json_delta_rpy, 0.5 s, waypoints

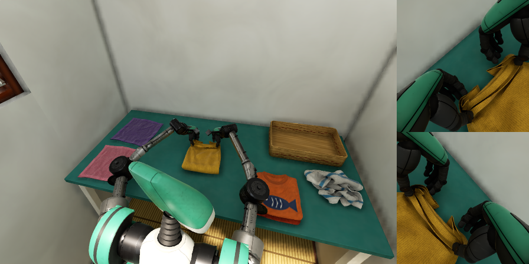R 788 4 854, 3 12 -99, 87 49 8, 30, tips 15 24 125, 21 69 125, 4 69 125, -12 69 122, -28 71 109. L 767 131 853, 5 -11 -99, -99 15 -6, 30, tips 15 -24 125, 21 -69 125, 4 -69 125, -13 -70 122, -28 -71 109. Base. Camera -83 -194 1651, 74 26 -62, 30 -95 -4

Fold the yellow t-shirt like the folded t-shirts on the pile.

{"right": {"position": {"x": 10.5, "y": -14.3, "z": 28.5}, "rotation": {"roll": 1.0, "pitch": -6.6, "yaw": -0.1}, "grip": 0.32, "thumb": {"thumb_x": -0.6, "thumb_y": -0.8, "thumb_z": 0.3}, "index": {"index_x": 0.1, "index_y": 0.3, "index_z": 0.0}, "middle": {"middle_x": 0.0, "middle_y": 0.4, "middle_z": 0.0}, "ring": {"ring_x": 0.0, "ring_y": 0.5, "ring_z": 0.1}, "little": {"little_x": -0.6, "little_y": 0.2, "little_z": 0.0}}, "left": {"position": {"x": 6.1, "y": 17.9, "z": 28.5}, "rotation": {"roll": 1.3, "pitch": -6.5, "yaw": -0.1}, "thumb": {"thumb_x": -0.2, "thumb_y": -0.2, "thumb_z": 0.1}, "index": {"index_x": 0.0, "index_y": -0.4, "index_z": 0.0}, "ring": {"ring_x": 0.2, "ring_y": 0.1, "ring_z": -0.1}, "little": {"little_x": 0.0, "little_y": -0.4, "little_z": 0.0}}}
